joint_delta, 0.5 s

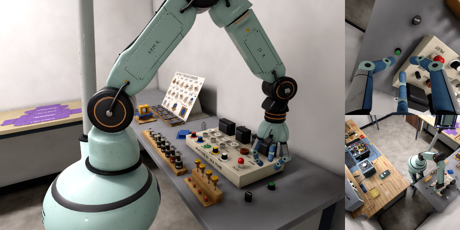R joints 20 29 110 4 35 -116, 425 -163 100, 0 0 -100, -4 100 0, 37, tips 0 -27 146, 23 13 147, -23 13 146. Torso joints 284. Base. Camera -104 -574 493, 39 86 -33, 90 -43 -5

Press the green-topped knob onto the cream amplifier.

R511579472509450494501t500500501i500501500m500500500 B500500500
